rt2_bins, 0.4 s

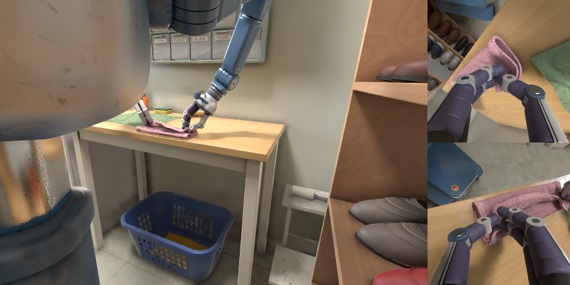R 463 -252 838, 1 63 -78, 75 51 43, 0, tips 0 -9 145, 12 5 146, -12 4 146. L 591 -96 838, -28 -41 -87, 95 3 -32, 0, tips 0 2 144, 12 0 145, -12 -9 147. Camera -317 -176 1019, 93 -22 -29, -22 -98 2

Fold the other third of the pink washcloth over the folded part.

0 124 122 128 120 131 130 195 128 100 138 128 154 135 128 153 134 128 135 128 130 129 128 195 128 160 137 128 103 134 128 103 134
